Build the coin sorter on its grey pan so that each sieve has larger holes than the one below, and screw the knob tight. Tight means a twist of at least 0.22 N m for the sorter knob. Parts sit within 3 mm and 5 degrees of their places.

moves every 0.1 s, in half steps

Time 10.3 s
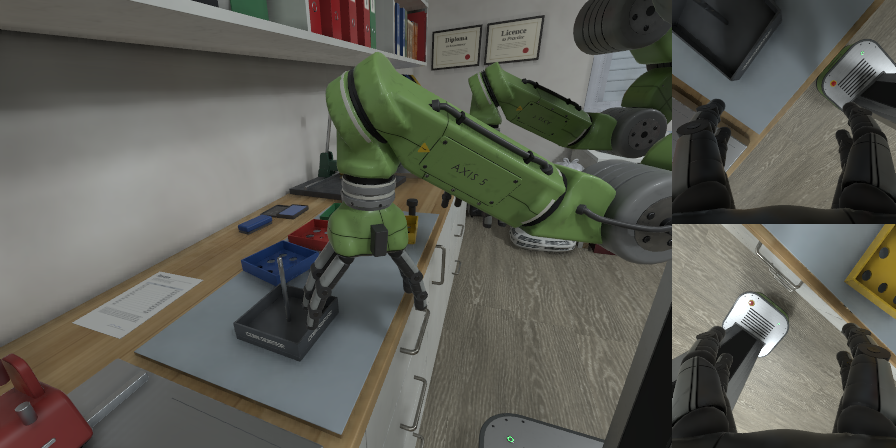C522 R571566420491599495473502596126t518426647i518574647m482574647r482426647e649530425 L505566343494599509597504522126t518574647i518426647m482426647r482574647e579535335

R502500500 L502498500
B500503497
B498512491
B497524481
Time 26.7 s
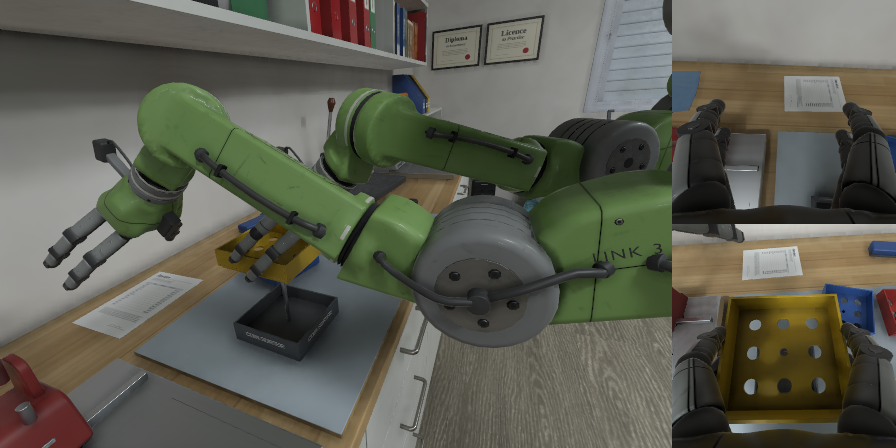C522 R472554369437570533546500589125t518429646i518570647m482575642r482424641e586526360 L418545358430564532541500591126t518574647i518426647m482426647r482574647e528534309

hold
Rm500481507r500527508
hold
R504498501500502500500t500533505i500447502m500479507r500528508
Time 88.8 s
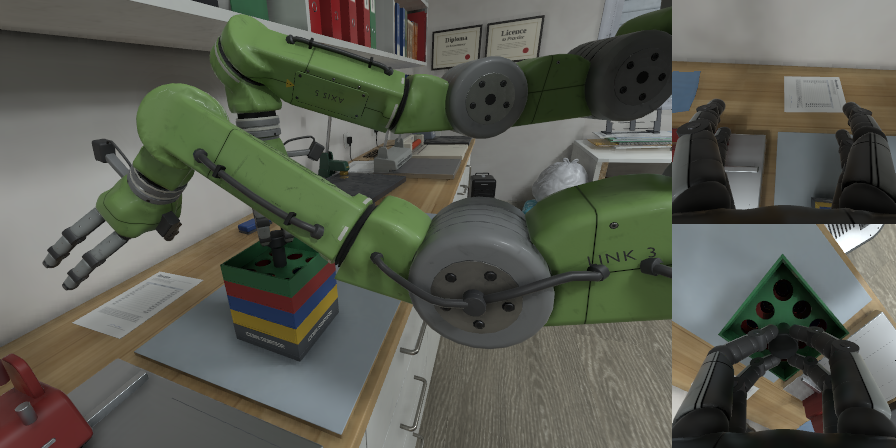C522 R472550369500600500522500402011t519487645i518513645m482511644r482488644e549504367 L418545358430564532541500591126t518574647i518426647m482426647r482574647e528535309

R506498500500608500500e500488500
R506498500500606500500
R508498500500606500500
R508498500500606500500
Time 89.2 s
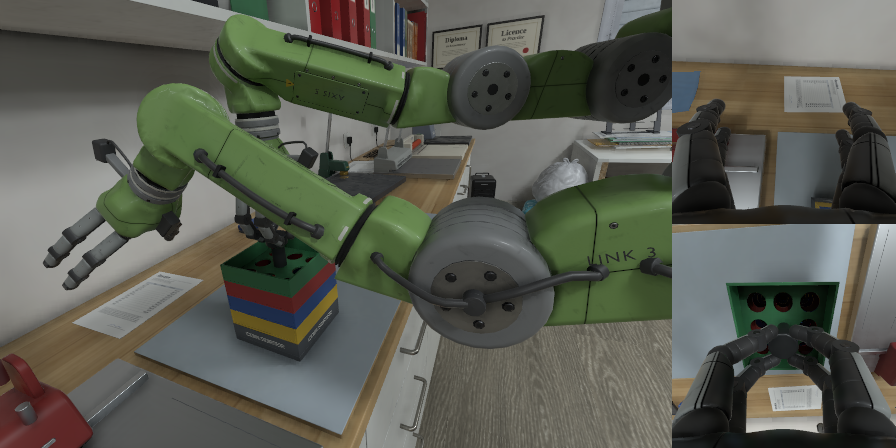C522 R472550369500600500446500416011t519487645i518513645m482511644r482488644e549502367 L418545358430564532541500591126t518574647i518426647m482426647r482574647e528535309

R508498500500606500500
R508500500500606500500e498484500
R508500498500606500500e498486500 Le496500501
R508500498500606500500e498482500 Le496502501
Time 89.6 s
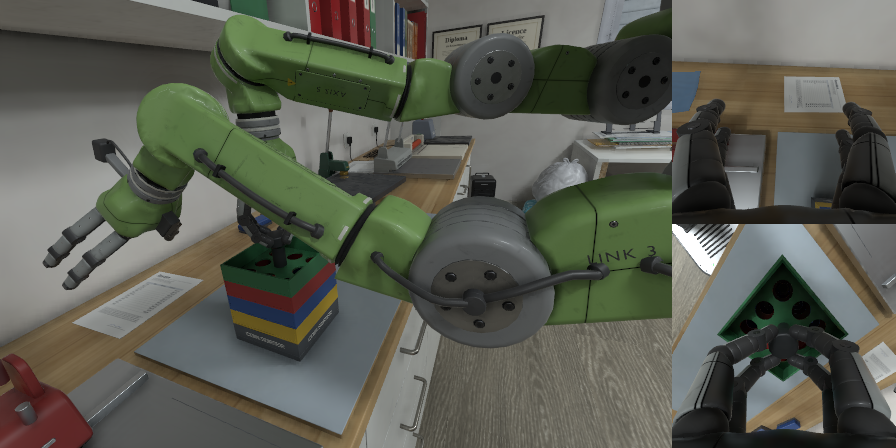C522 R472550369500600500403500477011t519487645i518513645m482511644r482488644e550498368 L418545358430564532541500591126t518574647i518426647m482426647r482574647e528535309

R508500498500606500500
R508500498500608500500e494488501
R506500499500608500500e494496501
R506500499498606500500e496502501
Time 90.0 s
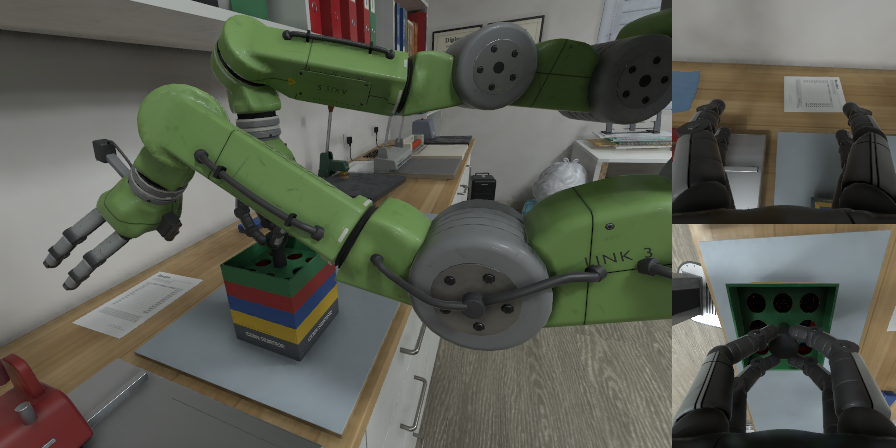C522 R473550369500600501415500553011t519487645i518513645m482511644r482488644e550496368 L418545358430564532541500591126t518574647i518426647m482426647r482574647e527535309

R506500499498606500500e495498503
R506500499500606500500e496498501
R506500499500606500500e494498501
R506500499500606500500e496500501
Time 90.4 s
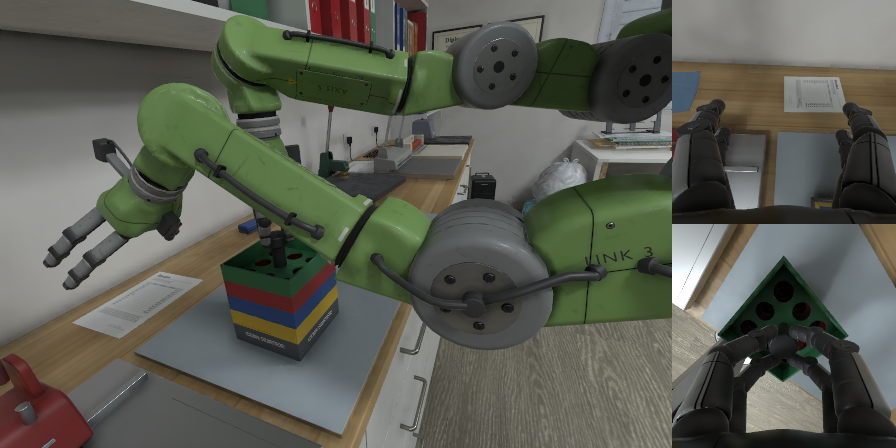C522 R473550369500600500476500597011t519487645i518513645m482511644r482488644e550496368 L418545358430564532541500591126t518574647i518426647m482426647r482574647e527535309

R504500499498606500500
R504500499498600500500e500494500
R504500499500564500500 Le496496501
R504500499500524500500e498504500
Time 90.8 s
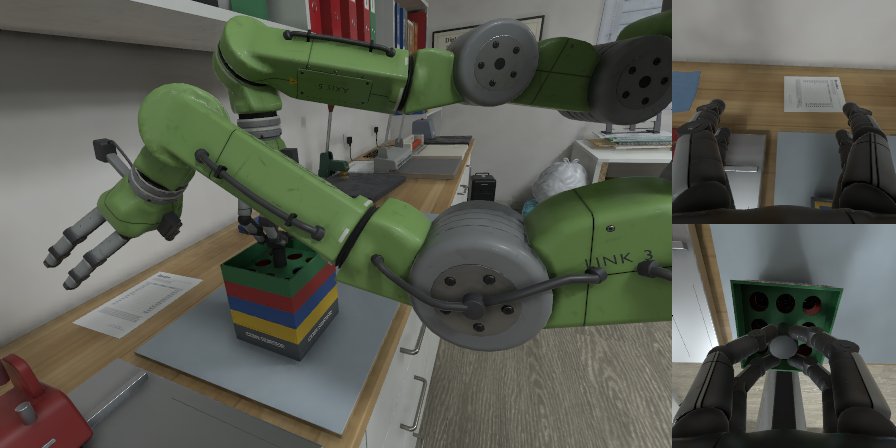C522 R473550369500600500540500591011t519487645i518513645m482511644r482488644e550495368 L418545358430564532541500591126t518574647i518426647m482426647r482574647e527535309

Le496494501
Rt499512495i501480491m501484493r501518492
Rt499513494i501478489m501482491r501520490
Rt499508497i501486494m501489495r501513495
